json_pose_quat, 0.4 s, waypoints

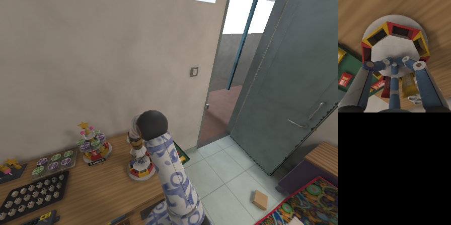R 521 41 69, -1 0 -100, 94 33 -1, 7, tips 0 -11 147, 10 6 146, -9 6 147. Base. Camera 34 106 771, 72 -42 -56, -50 -87 1
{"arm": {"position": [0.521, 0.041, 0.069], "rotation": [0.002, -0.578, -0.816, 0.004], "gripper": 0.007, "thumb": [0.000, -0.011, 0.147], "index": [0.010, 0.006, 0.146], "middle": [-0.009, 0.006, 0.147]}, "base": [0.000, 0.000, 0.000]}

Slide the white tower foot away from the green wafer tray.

{"arm": {"position": [0.519, 0.052, 0.071], "rotation": [0.002, -0.575, -0.818, 0.004], "gripper": 0.010, "thumb": [0.000, 0.007, 0.135], "index": [-0.012, -0.007, 0.131], "middle": [0.015, -0.009, 0.129]}}
